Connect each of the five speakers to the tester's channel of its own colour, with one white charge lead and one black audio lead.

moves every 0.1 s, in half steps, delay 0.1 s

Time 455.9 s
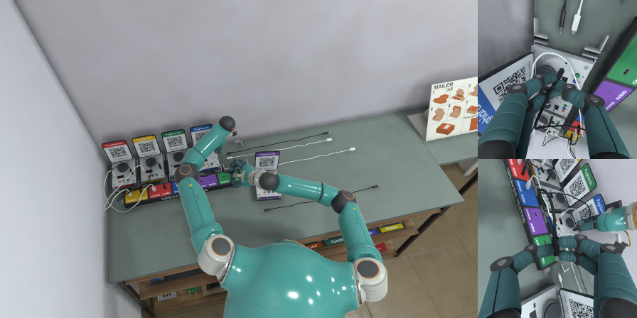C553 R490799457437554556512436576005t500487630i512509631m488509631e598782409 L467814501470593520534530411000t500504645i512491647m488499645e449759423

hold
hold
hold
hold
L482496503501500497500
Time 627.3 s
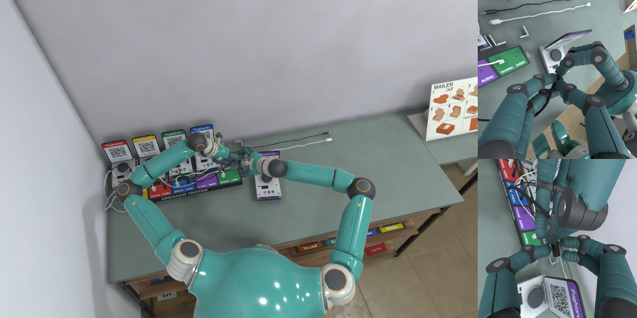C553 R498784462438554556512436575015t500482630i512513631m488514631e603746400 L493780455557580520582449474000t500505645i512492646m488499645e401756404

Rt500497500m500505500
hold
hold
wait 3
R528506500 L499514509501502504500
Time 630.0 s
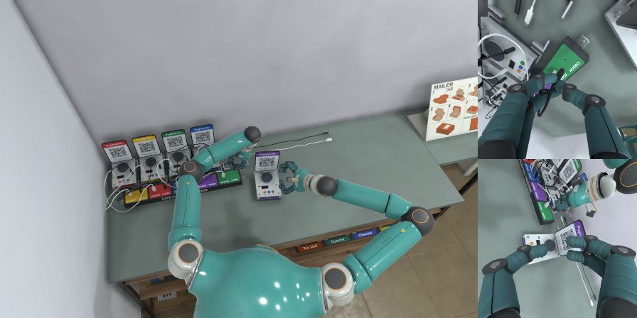C553 R540784442438554556513436576025t500478630i512520631m488520631e639741370 L491814475465594501569527433000t500504644i512492646m488499645e454758426

hold
hold
hold
L504510500505500509500
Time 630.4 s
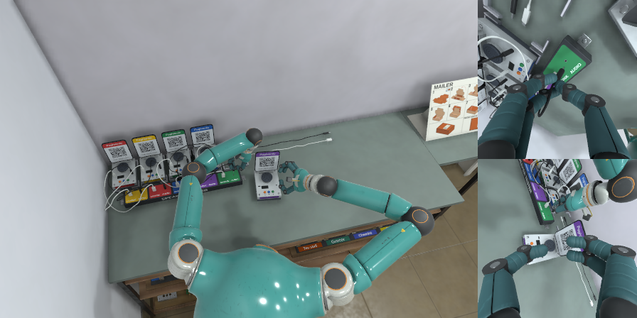C553 R540784442438554556512436576025t500478630i512520631m488520631e639741370 L490816475463593501567528432000t500504644i512492646m488499645e456760426

L507520502510500515500
L506522500
L502518499
L500514500
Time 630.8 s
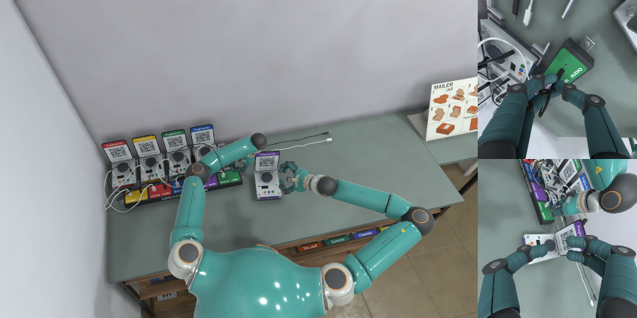C553 R540784442438554556513436576025t500478630i512520631m488520631e639741370 L491820475456590505565535433000t500504644i512492646m488499645e459761426

L500508500
L500504500
L500502500501500502500
L500500500
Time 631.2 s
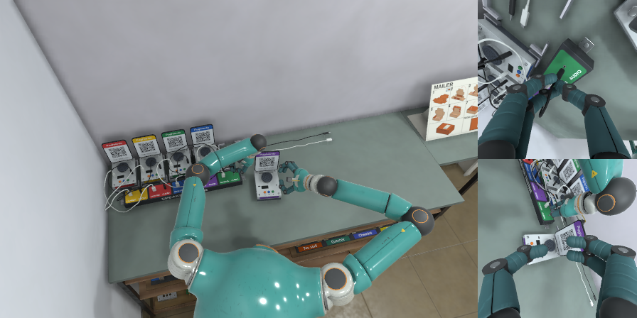C553 R540784442438554556513436576025t500478630i512520631m488520631e639741370 L491822475456590505565535433000t500504644i512492646m488499645e459762426

hold
hold
L497504499498500501500
L496510500
L496510500498500501500
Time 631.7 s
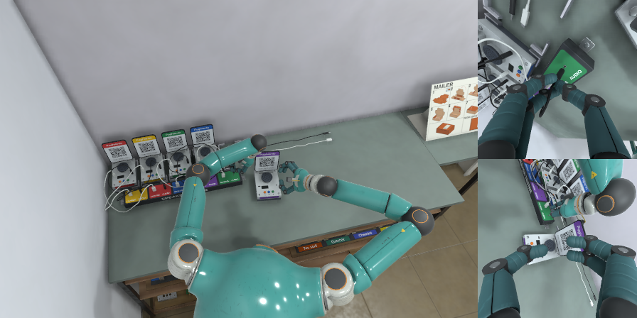C553 R540784442438554556513436576025t500478630i512520631m488520631e639741370 L491822475456589505565536433000t500504644i512492646m488499645e459762426

L497508499
L499512498
L500516500
L500512500
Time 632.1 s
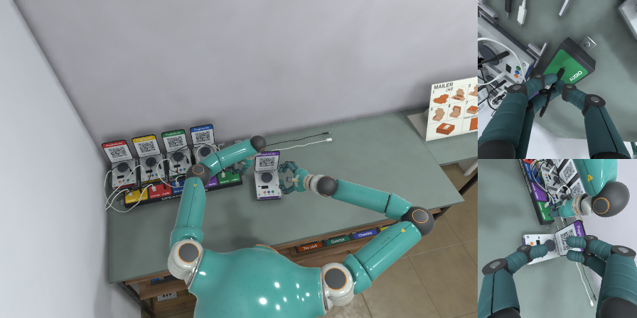C553 R540784442438554556512436576025t500478630i512520631m488520631e639741370 L490824475455589504565535433000t500504644i512492646m488499645e459764426

Lt500485491i500514493m500511494
Lt500483490i500516493m500513493
Lt500482489
hold
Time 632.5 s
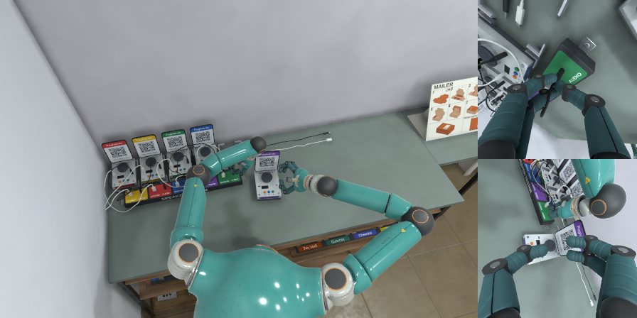C553 R540784442438554556513436576025t500478630i512520631m488520631e639741370 L490825475455589504565536433000t500504644i512491646m488499645e460764426

L500508500t500483490
L499512498i500516492
L499514498
L499516498
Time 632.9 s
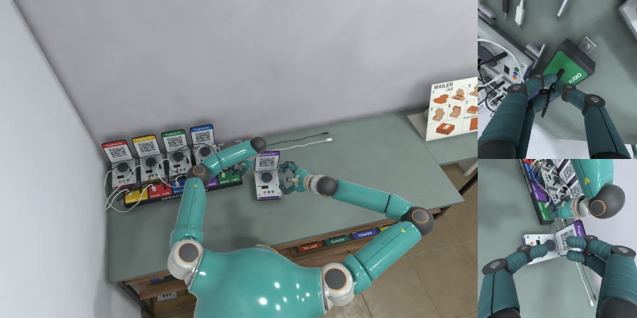C553 R540784442438554556513436576025t500478630i512520631m488520631e639741370 L491826475455589504565536433000t500503644i512491646m488499645e460764426

L499518498
L499520498
hold
hold
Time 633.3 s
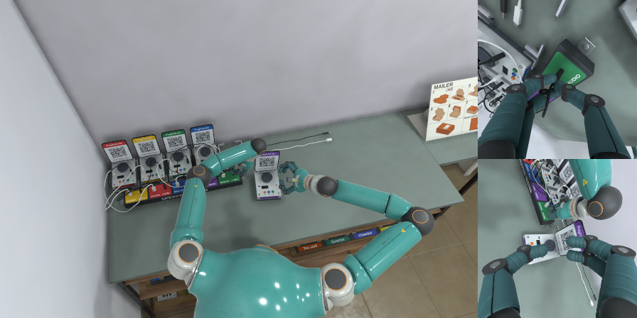C553 R540784442438554556513436576025t500478630i512520631m488520631e639741370 L491827475455589505565536433000t500503643i512490646m488499645e460765426

hold
L498506501
L500502500
L500498500
L500494500
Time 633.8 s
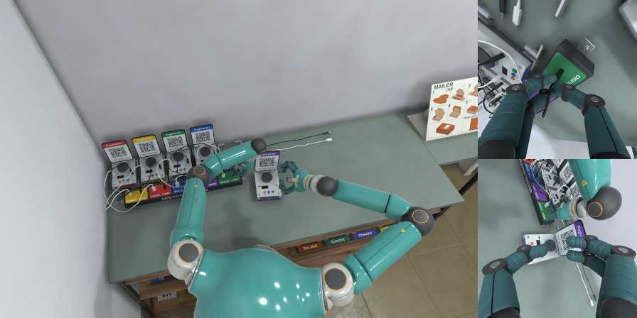C553 R540784442438554556513436576025t500478630i512520631m488520631e639741370 L491827475455589504565536433000t500503643i512491646m488499645e460765426

L500494500t500486492i500515493m500511494
Lt500491496i500510496m500506497
Lt500494497i500508497m500504498
hold
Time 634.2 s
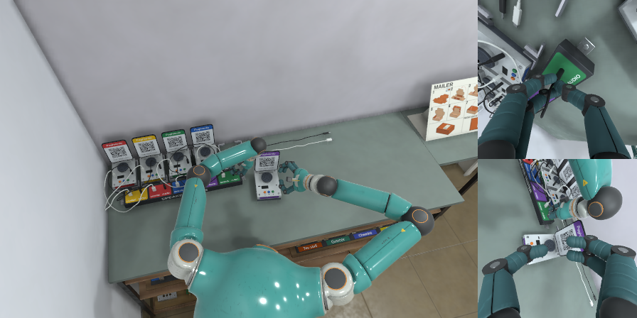C553 R540784442438554556512436576025t500478630i512520631m488520631e639741370 L491827475455589504565535433000t500504644i512491646m488499645e460765426

Lm500505498
hold
hold
L502496499
hold
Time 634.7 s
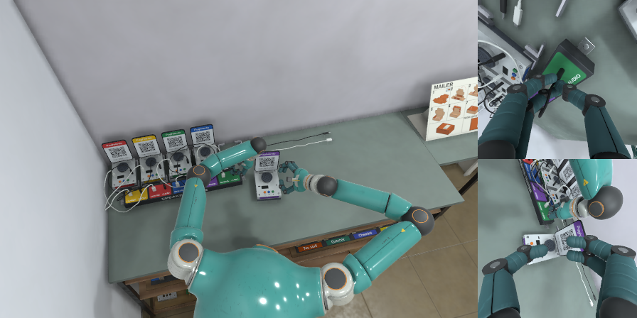C553 R540784442438554556512436576025t500478630i512520631m488520631e639741370 L491826475455589504565535433000t500505644i512492646m488498645e460765426

hold
hold
L499504498
L499508498
Lt500498498i500502498m500499499
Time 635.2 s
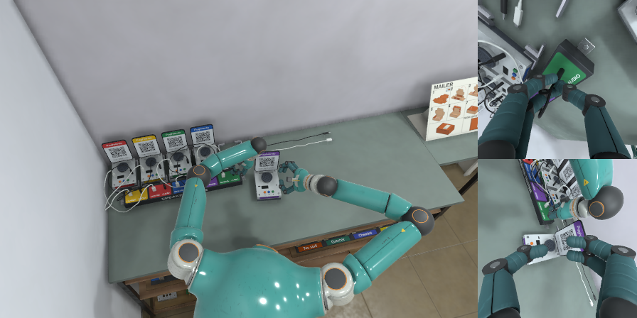C553 R540784442438554556512436576025t500478630i512520631m488520631e639741370 L491826475455589504565536433000t500504644i512492646m488498646e460765426

Lt500509500i500494500m500489501
Lt500516501i500489501m500483501
Li500488501m500484501
Lt500510501i500489501
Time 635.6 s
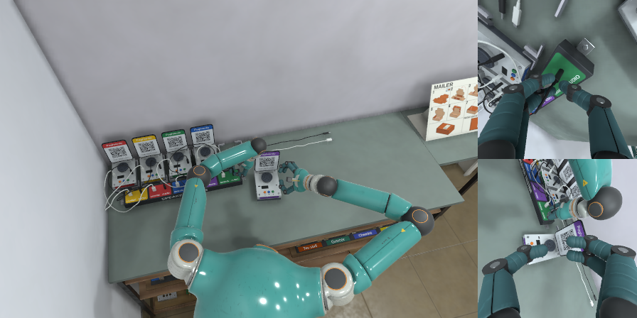C553 R540784442438554556513436576025t500478630i512520631m488520631e639741370 L491827475455589504565535433010t500514645i512486646m488488646e460765426

L500500500i500495500
Lt500502500i500499500
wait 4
L500502500
hold
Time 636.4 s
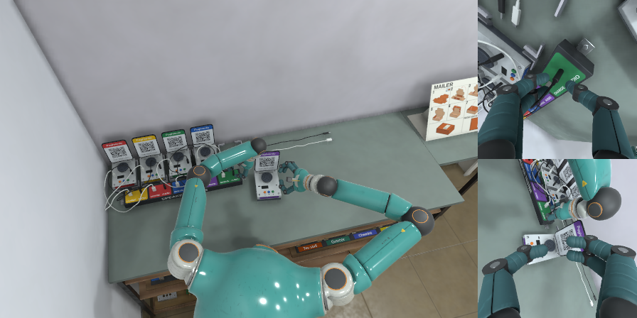C553 R540784442438554556512436576025t500478630i512520631m488520631e639741370 L491827475455589504565535433024t500521645i512480646m488480646e460765426

hold
hold
R500498500 L501490502
R500496500 L500478504
R500492500 L500468511
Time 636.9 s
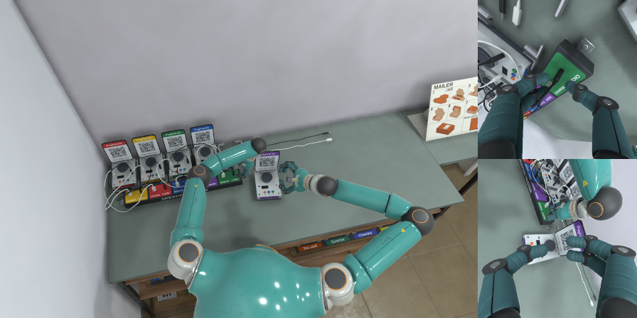C553 R540783442438554556512436576025t500478630i512520631m488520631e639741370 L491826475455589504565535433024t500521645i512480646m488480646e460765426

R500490500 L499464520
R500490500 L499460530
R500492500 L498456535
R500492500 L499444530500498500500
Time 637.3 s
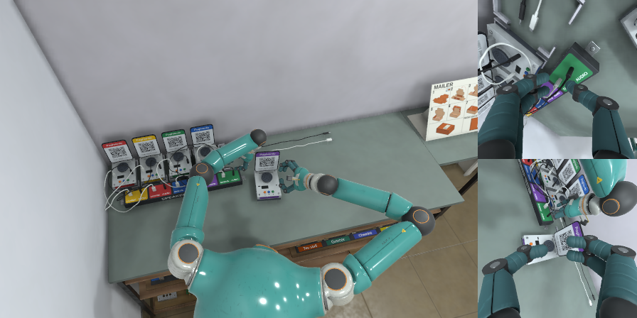C553 R540781442438554556513436576025t500478630i512520631m488520631e639740369 L491818480456589504565535433024t500521645i512480646m488480646e463761426

R500490500 L497434520500498496500
R500490500 L497438508505492485500
R500490500 L492448497508486476500
R500492500 L492454490507482469500
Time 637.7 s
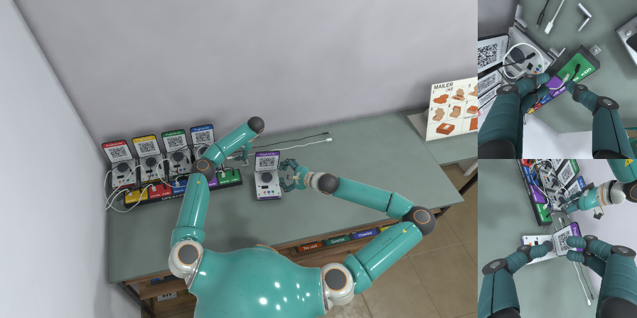C553 R540779442437554556513436576025t500478630i512520631m488520631e639739369 L490805484462593504571531437024t500521645i512480646m488480646e465754426

R500492500 L493456488507482467500
R500490500 L494456485507482467500
R500490500 L492454484505480468500
R500490500 L492454484502480467500
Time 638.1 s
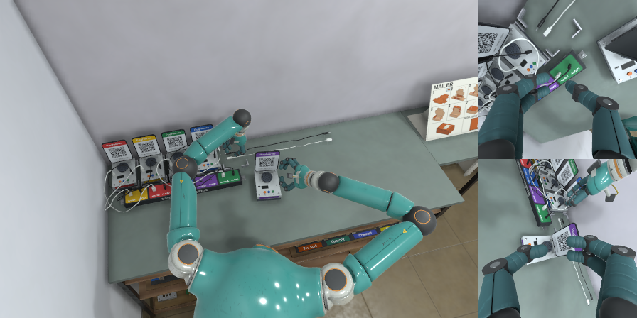C553 R540777442438554556513436576025t500478630i512520631m488520631e638738368 L489795481485599506584516449024t500521645i512480646m488480646e449750425

R500490500 L492458484502482467500
R500490500 L491458482500482468500
R500490500 L493458481498482467500
R500490500 L493458481498482467500
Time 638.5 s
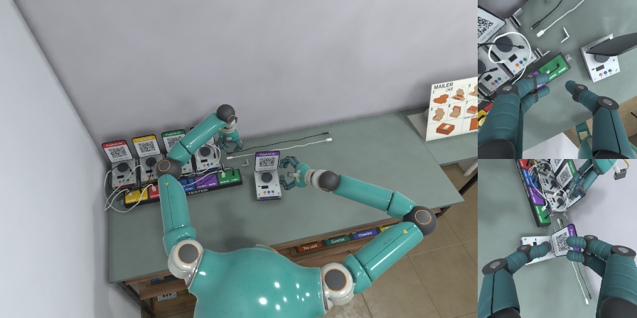C553 R540775442438554556513436576025t500478630i512520631m488520631e638737368 L488785477509599506592494462024t500521645i512480646m488480646e435748422

R500492500 L490460480497480469500
R500492500 L489458478496482467500
R500490500 L489460478494482468500
R501490502 L489460478494482468500
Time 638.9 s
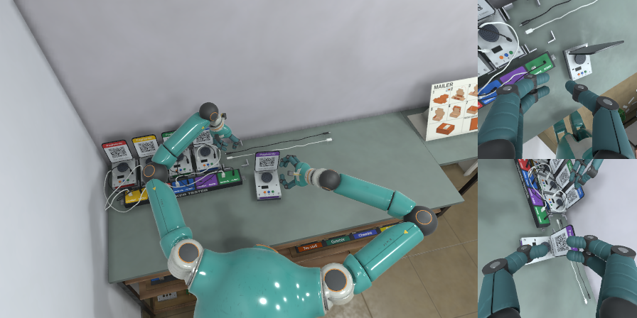C553 R540773442437554556513436576025t500478630i512520631m488520631e638736368 L487775472532594507592470475024t500521645i512480646m488480646e423748418

R501490502 L491460478491484467500
R500492500 L491462478490484468500
R500492500 L491462478490484468500
R500490500 L491462476490486468500
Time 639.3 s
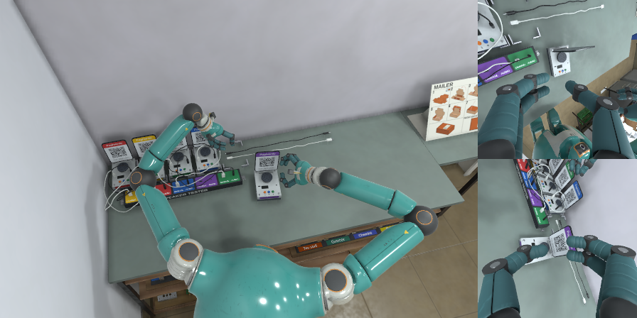C553 R540771442438554556513436576025t500478630i512520631m488520631e638736368 L485766467553584507585448490024t500521645i512480646m488480646e413750412

R500490500 L491462476490488468500
R500492500 L491464478491490478500
R500496500500498500500 L495470481495494487500
R500498500 L498482488
